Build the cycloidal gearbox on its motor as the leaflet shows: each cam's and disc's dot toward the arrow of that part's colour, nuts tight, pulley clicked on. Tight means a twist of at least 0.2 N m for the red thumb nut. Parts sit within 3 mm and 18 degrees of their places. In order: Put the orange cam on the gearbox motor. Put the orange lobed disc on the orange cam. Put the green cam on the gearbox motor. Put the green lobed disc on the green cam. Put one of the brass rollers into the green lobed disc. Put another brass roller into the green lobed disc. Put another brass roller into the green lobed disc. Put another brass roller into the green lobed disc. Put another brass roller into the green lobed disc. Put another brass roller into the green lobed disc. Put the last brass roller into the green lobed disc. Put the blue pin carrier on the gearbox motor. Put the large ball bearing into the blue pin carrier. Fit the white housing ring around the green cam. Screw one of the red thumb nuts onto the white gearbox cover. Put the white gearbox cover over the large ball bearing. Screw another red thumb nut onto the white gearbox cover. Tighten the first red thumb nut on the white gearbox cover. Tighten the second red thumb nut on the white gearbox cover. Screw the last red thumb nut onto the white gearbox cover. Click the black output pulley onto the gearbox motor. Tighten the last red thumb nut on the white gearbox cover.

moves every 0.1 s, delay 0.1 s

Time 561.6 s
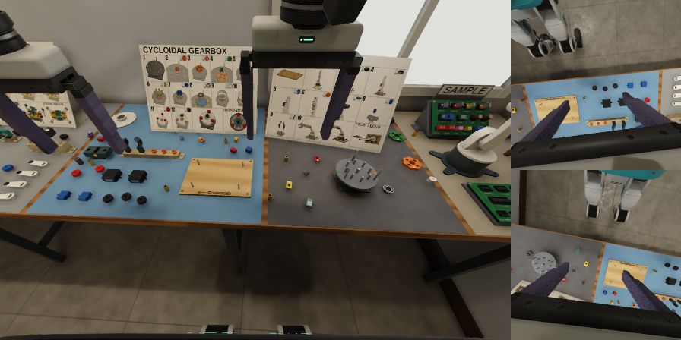C549 R513556320500600500400500501128e581501290 L414564319500600500400500501128e378492253 E500549

hold
E490498
E465494
E432488
E402483
E386480
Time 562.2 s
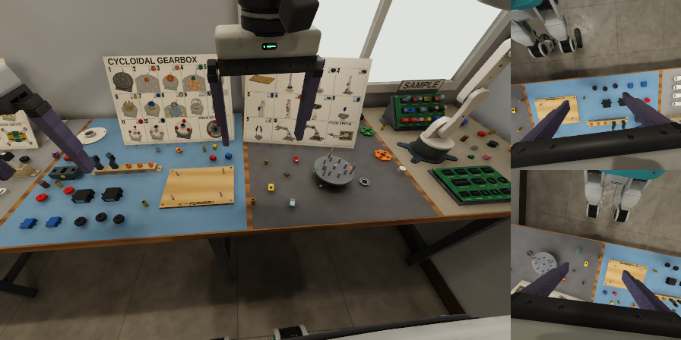C547 R496557321500600500401500483128e568502304 L399565302500600500401500483128e376493231 E490547

E387480
E407484
E441489
hold
hold
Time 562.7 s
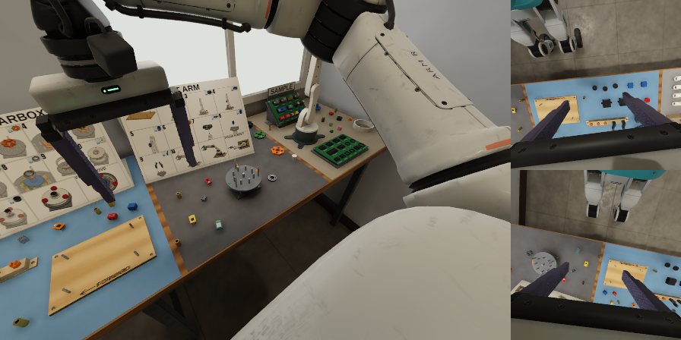C542 R452559308500600500422500437128e523504327 L376567244500600500422500437128e390495170 E461542

hold
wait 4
L499500499
L498499497
L495499493500499501500
L493498489500498501500e503500490
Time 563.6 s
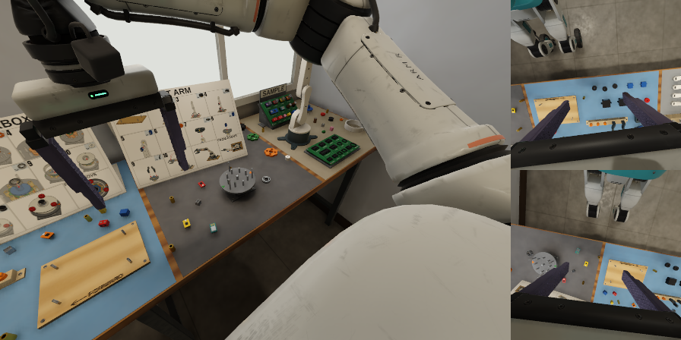C542 R450559307500600500423500436128e521504328 L375566241500600500423500436128e391495167 E460542

L491498485e504501487
L490498482501498501500e504503484
L489499479501497501500e504504481
L489500476501497500500e504506480
L489501474501498500500e505508478
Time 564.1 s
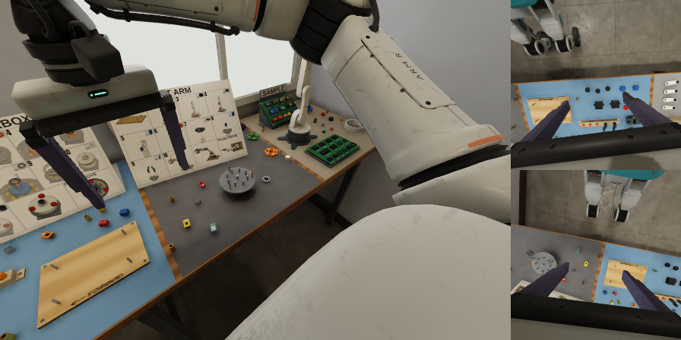C542 R450559307500600500423500436128e521504328 L370566232498600502426500433128e393497159 E460542

L490503474501498500500e505511477
L492505473501498499500e505514477
L495509474501499498500e505516477
L497512476502500498500e504519479
L500514479502501497500e503522480
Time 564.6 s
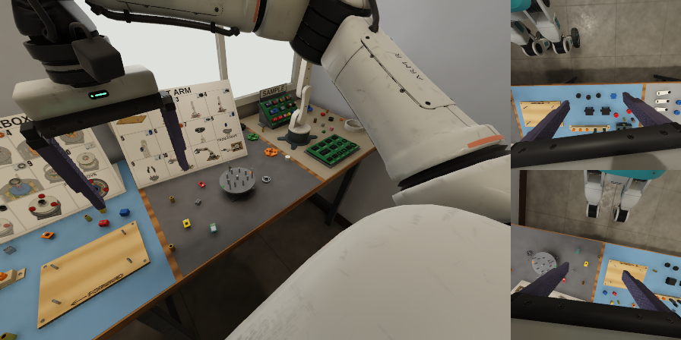C542 R450559307500600500423500436128e521504328 L365568218500600505428504430128e395504146 E460542

L503516483502503496500e502524483
L506519488503505496500e500527487
L509521494503506495500e499531488
L511521500503508495500e496531494
L513521505503510496500e495530498
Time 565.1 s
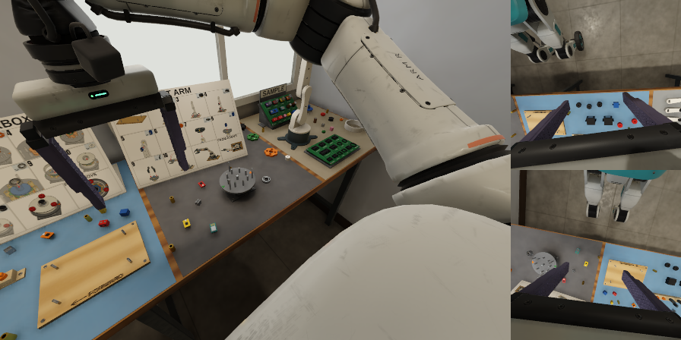C542 R450559307500600500423500436128e521504328 L368578210508599511424513436128e396520136 E460542

L516520510503512497500e493530502
L517518516503514497500e490530508
L517515520503515498500e488528513
Re500500500 L518513522502516499500e488525517
L518510524502517500500e487521519
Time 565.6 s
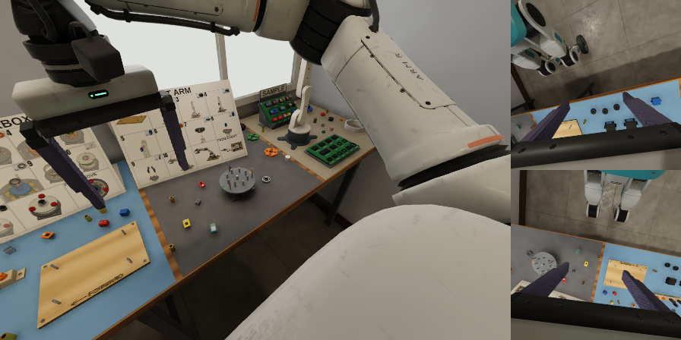C542 R450559307500600500423500436128e521504328 L376588217517598514412522457128e392536139 E460542

L517506525502518501500e487515521
L516505524501518502500e487511524
L515502523501518503500e488508524
L514500522500517504500e488504526
L513498520500516505500e490501524
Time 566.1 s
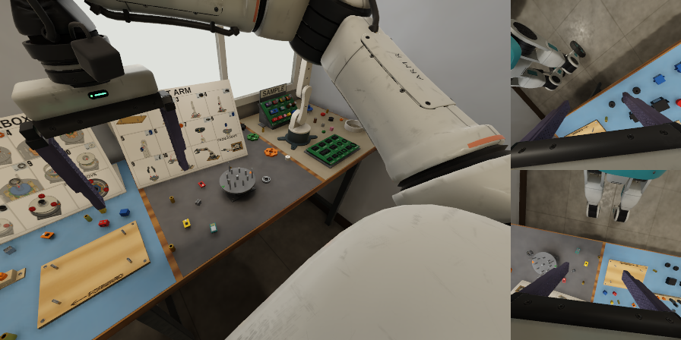C542 R450559307500600500423500436128e521504328 L385591230519598510402520490128e385544151 E460542

L510497518500516506500e491496524
L509497515499514506500e492493523
L507496513499513506500e493493521
L506496511499512506500e495493517
L504496509499510505500e496494515
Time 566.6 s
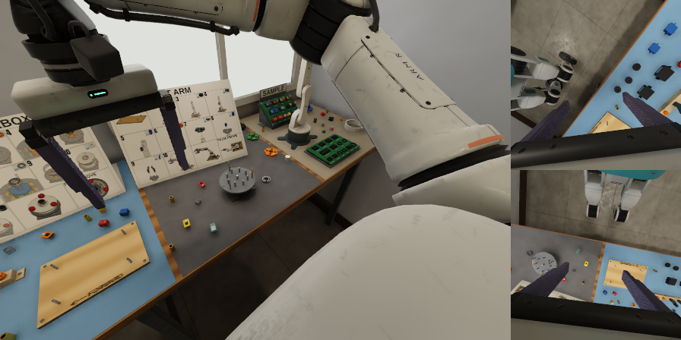C542 R450559307500600500423500436128e521504328 L391589239510599504402509518128e380541164 E460542

L503496508499508505500e497493514
L502497506499507504500e498495512
L501497504499505503500e498495507
L501499502499503502500e499496506
hold
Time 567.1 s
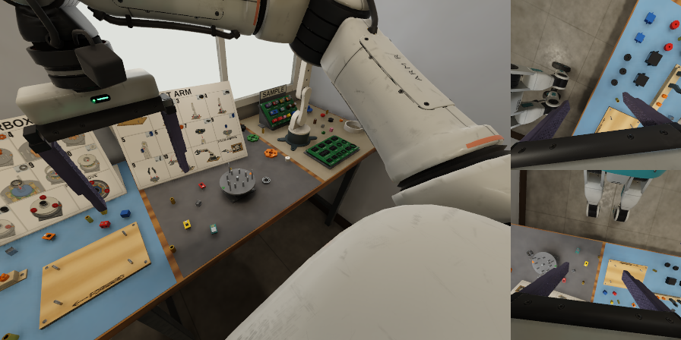C542 R450560307500600500423500436128e521504328 L392589243501600500406501533128e378539171 E460542

L500499501500501501500
hold
hold
hold
B499500497
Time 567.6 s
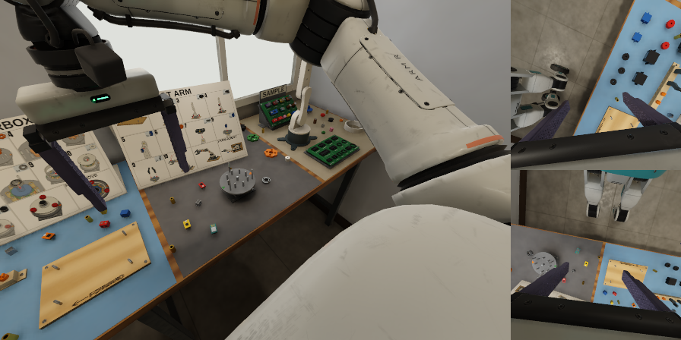C542 R450560307500600500423500436128e521504328 L393589244500600500406500535128e378539172 E460542

B498500488
B497500475
B495500463
R501500501 L501500501 B493500453
B491501444
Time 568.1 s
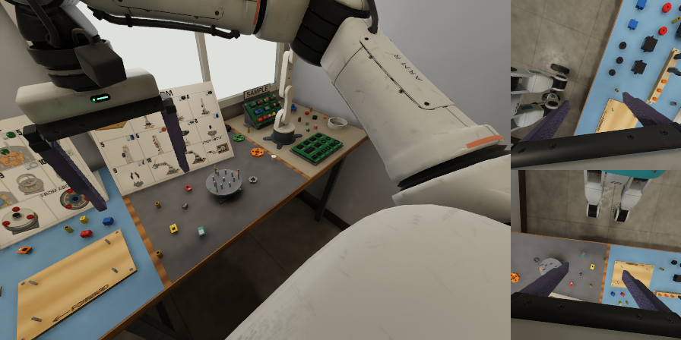C542 R450560307500600500423500436128e519504328 L393589244500600500406500535128e379539170 E460542

B490501436
R501500500 L500500500 B489501430
L500500501 B489500426
B489500425
B489501426
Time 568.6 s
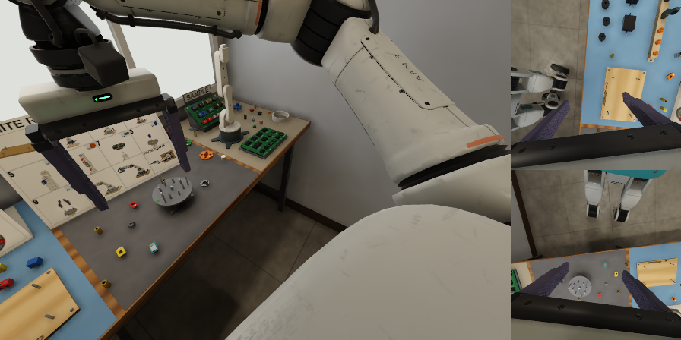C542 R450560307500600500423500436128e518504329 L393589244500600500406500535128e379539169 E460542

B489501428
B490501432
B491501438
B492500447
B493500457
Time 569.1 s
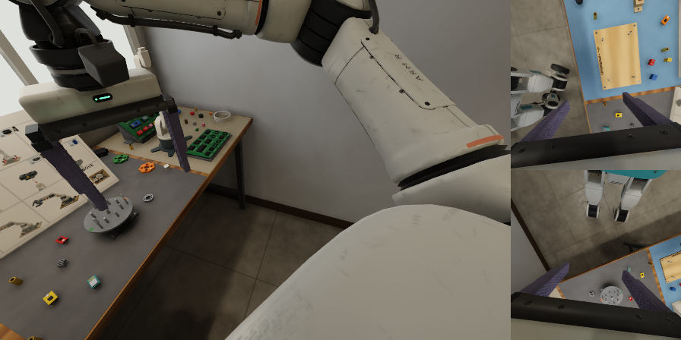C542 R450560307500600500423500436128e519504329 L393589244500600500406500535128e378539170 E460542

R499500500 L500500499 B495500467
B497500479
R499500499 L499500499 B499500491
R499500499 L499500499 B504500494
B512500486
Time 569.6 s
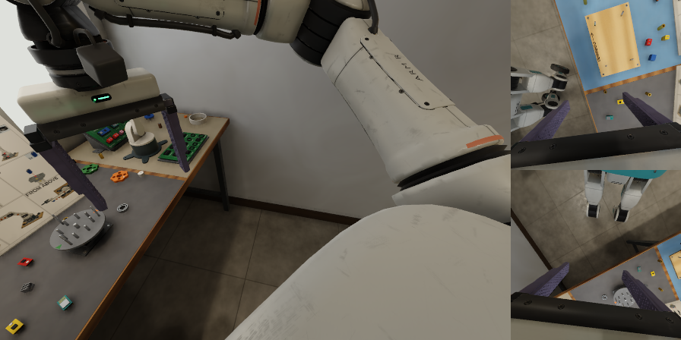C542 R450560307500600500423500436128e521504328 L392589244500600500406500534128e378539172 E460542

B520500473
R500501503 B529499461
L500501502 B537498451
B543498443
R500501501 B548497436
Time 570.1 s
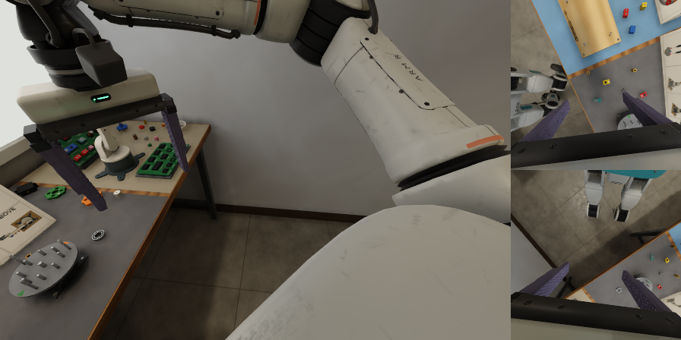C542 R450560307500600500423500436128e520504327 L392589244500600500406500535128e380539168 E460542

B553497431
L501499501 B556496427
B557496424
R501500501 B557496424
B556496426
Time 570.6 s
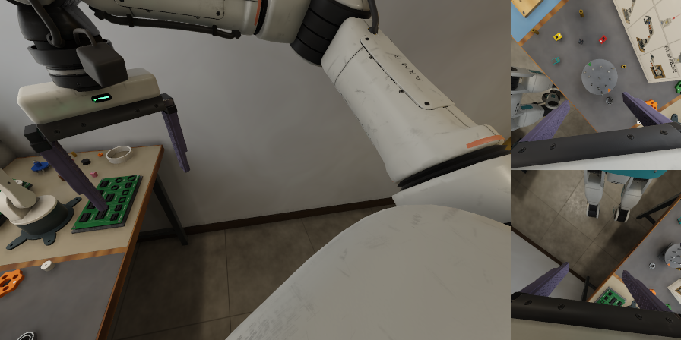C542 R450560307500600500423500436128e520504326 L393589244500600500406500535128e381539166 E460542

L500500500 B553496429
B549497434
B544497442
B538498450
R500500499 L500500499 B530499459
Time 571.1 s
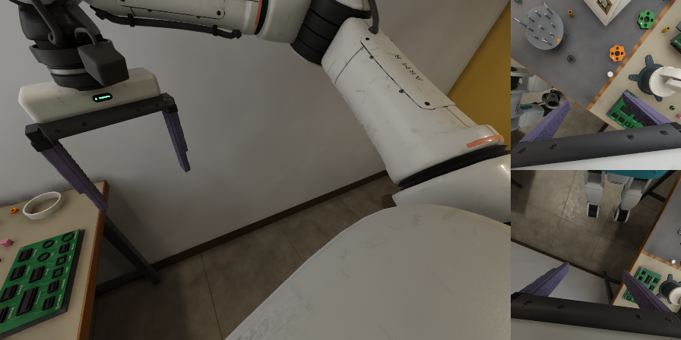C542 R450560307500600500423500436128e521504327 L393589244500600500406500535128e380539169 E460542

B522500470
R500499498 B514500482
L500500498
L500500498 B500500503
B499500512
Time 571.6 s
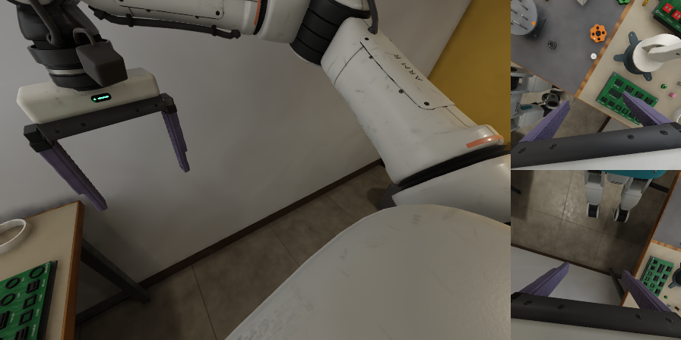C542 R450560307500600500423500436128e522504328 L393589244500600500406500534128e378539173 E460542

B500500521
R498501500 L499500500 B501500529
B501500537
B500500545
B500500552
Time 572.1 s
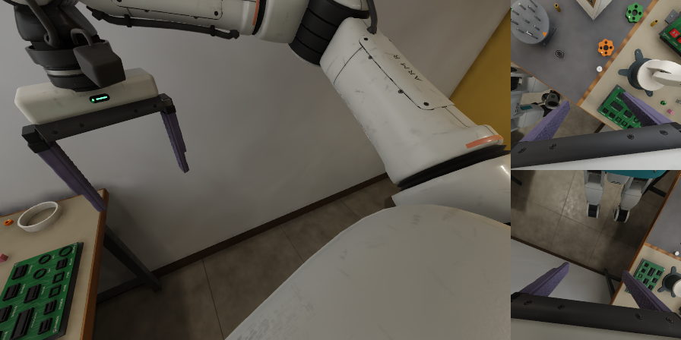C542 R450560307500600500423500436128e523504328 L392589243500600500406500534128e377539174 E460542

L500500499 B500500558
B500500563
B500500568
B500500573
R499500499 B500500576
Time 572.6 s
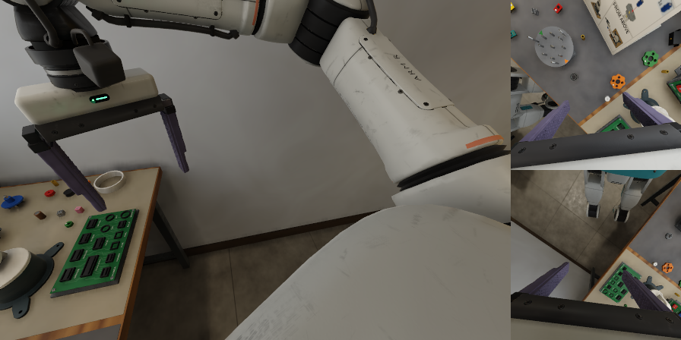C542 R450560307500600500423500436128e524504328 L392589243500600500406500534128e377539175 E460542

B500500578
L500500499500499500500 B500500580
B500500581
B500500580
B500500578
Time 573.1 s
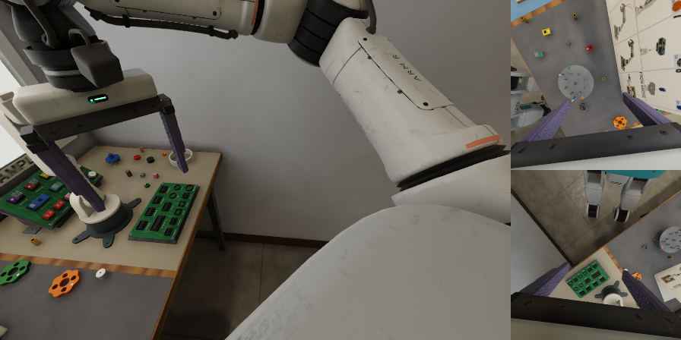C542 R450560306500600500423500436128e524504327 L392589243500600500406500534128e377539175 E460542

B500500576
B500500573
B500500569
B500500565
L501500501 B500500559
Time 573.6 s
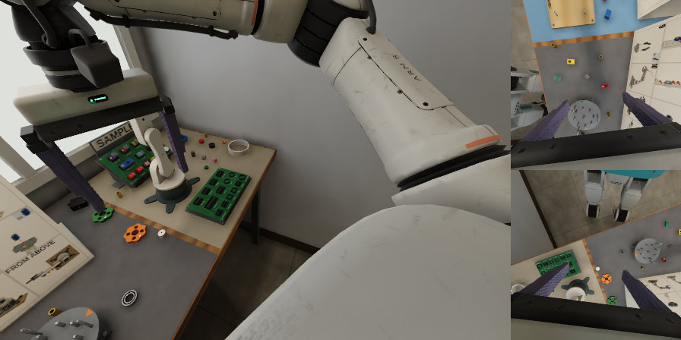C542 R450560306500600500423500436128e524504328 L392589243500600500406500534128e377539175 E460542

B500500552
R501500501 B500500546
B500500539
B500500530
L500500501 B500500522
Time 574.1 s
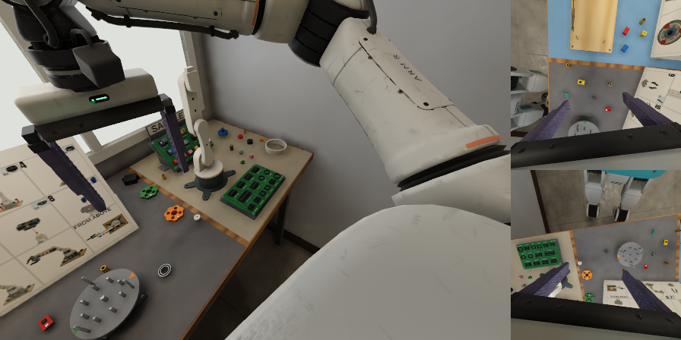C542 R450560307500600500423500436128e522504328 L393589243500600500406500534128e378539173 E460542

B500500514
R501500501 L500500501500501500500
hold
hold
hold
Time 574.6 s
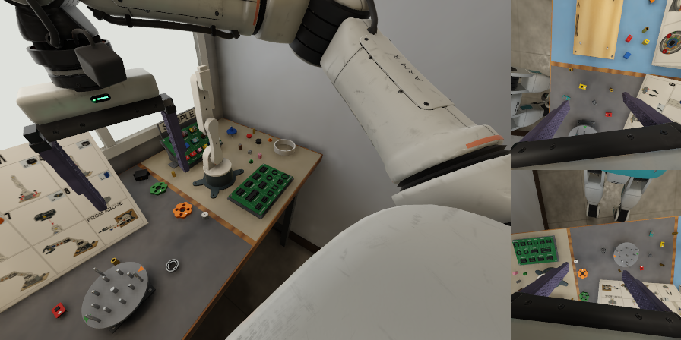C542 R450560307500600500423500436128e521504328 L392589244500600500406500534128e378539172 E460542

hold
B504500500
B517500499
B533500498
B544500497
B545500497
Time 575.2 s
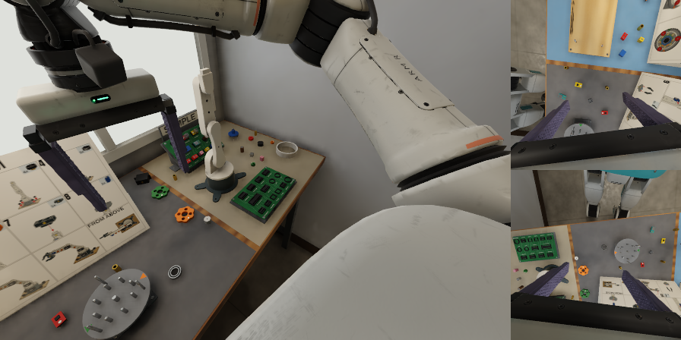C542 R450560307500600500423500436128e521505329 L392589244499600501406499534128e378539172 E460542

B538500497
B524500498
hold
hold
hold
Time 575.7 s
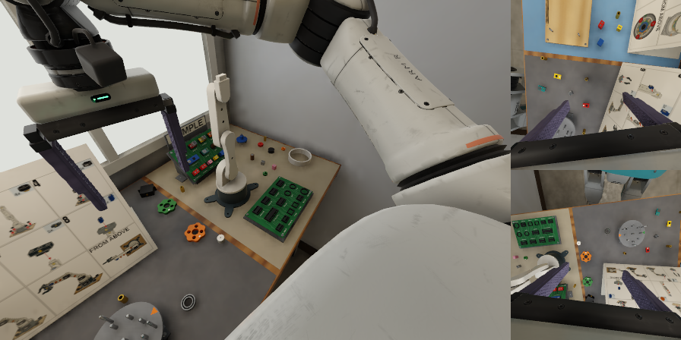C542 R450561307500600500423500436128e522504328 L393589244500600500406500534128e378539171 E460542

hold
hold
hold
hold
E505501
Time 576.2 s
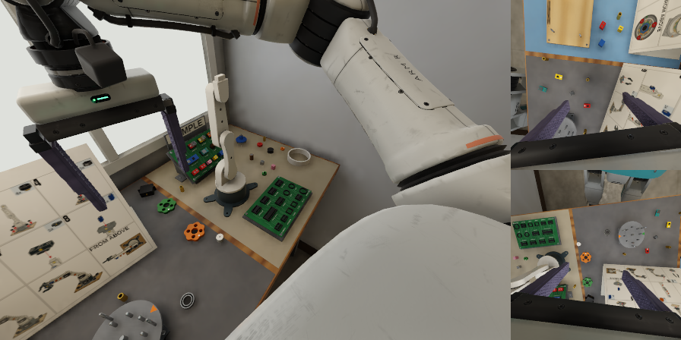C542 R450560307500600500423500436128e521504328 L392589244500600500406500534128e378539172 E460542

E524501
E554502
E588502
E616503
E634503
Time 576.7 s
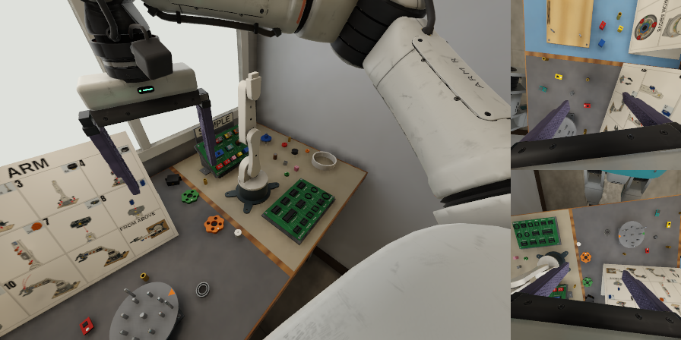C542 R466560315500600500413500452128e540504322 L398589264500600500414500552128e370539196 E471542

E637504
E626503
E602503
E568502
hold
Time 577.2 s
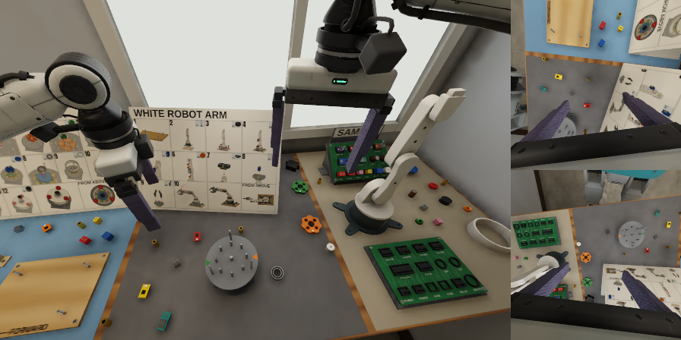C543 R529560315500600500402500519128e591504273 L444588319500600500467500595128e379539285 E511543

hold
hold
hold
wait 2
R501500499500500500460
R507502497500500500460
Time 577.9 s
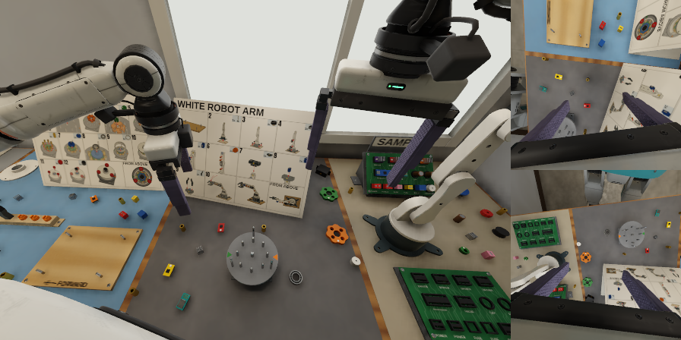C543 R540560310500600500405500531128e596504261 L456588325500600500479500598128e387539300 E518544

R515505493500501500460
R525508487500502499460
R536511482500503499460
R545514475500503499460
R551516469500504498460e538512460
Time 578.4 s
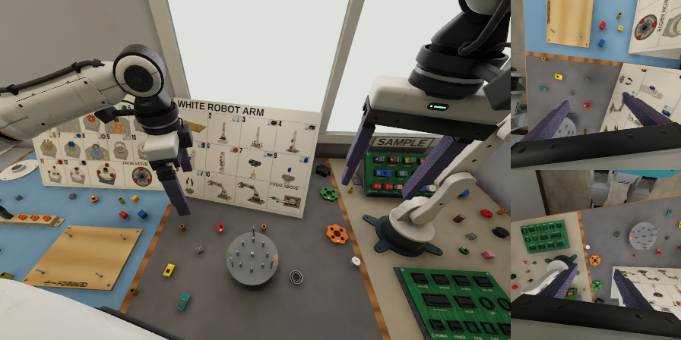C543 R553564303501600501406501534078e605507254 L456588325500600500479500598128e387539299 E518544

R553516466499506498467e536512454
R553515467500507498500e532515452
R554516472500509498500e526517454
R555518480500511497500
R558520492501512496500
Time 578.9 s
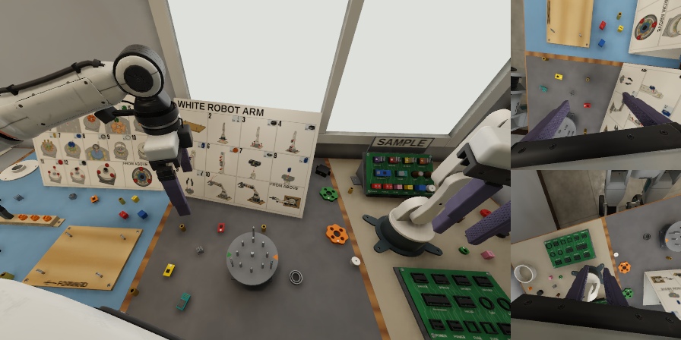C543 R583573287504600501412503547034e624515229 L456588325500600500479500598128e387539300 E518544

R561521500502513496500
R562520500503514496500
R563519500505515496500
R563518504506515497500
R563517510505515498500e502507487
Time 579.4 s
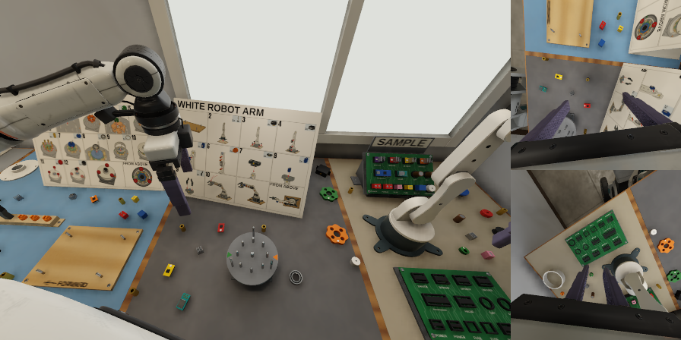C543 R616584286510599505427504568034e630525212 L456588325500600500479500598128e387539300 E518544

R562516516504514498500e500501500
R562516520504512498500
R561516522504510498500
R560517523503508498500
R560517523502506497500
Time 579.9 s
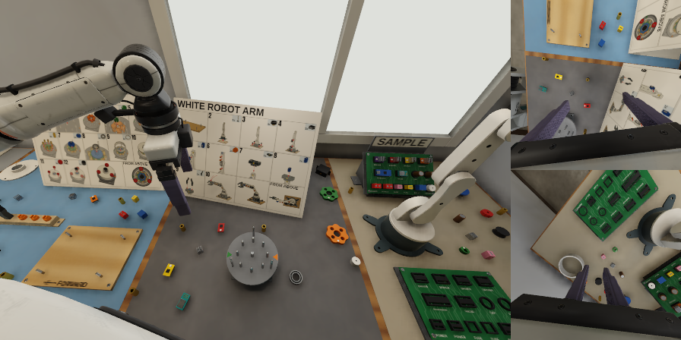C543 R650594294514599509445500583034e630528213 L456588325500600501479499598128e387539300 E518544

R557518523502504497500
R549519521502502497500
R539520517502502497500
R525518512
R513515508
